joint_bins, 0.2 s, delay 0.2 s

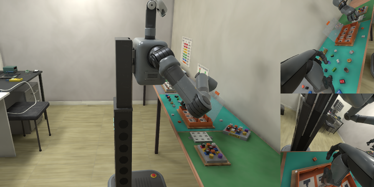R joints 26 47 -49 129 84 -84 -64, 318 -50 95, -1 0 -100, -70 71 1, 14, tips 17 25 107, 26 67 109, 6 44 75, -13 41 67. L joints -36 28 38 142 75 -87 -38, 301 398 171, 1 0 -100, -79 61 -1, 27, tips 17 -17 107, 27 -76 109, 6 -44 75, -13 -40 67. Torso joints 737. Base. Camera -183 -1232 644, 14 93 -34, 99 -14 2

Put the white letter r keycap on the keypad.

137 104 106 113 120 126 119 38 128 128 128 128 128 128 128 128 128 128 128 128 128 128 128 128 128 128 128 71 128 128 128 128 128 128 128 128 128 128 128 128 128 128 128 128
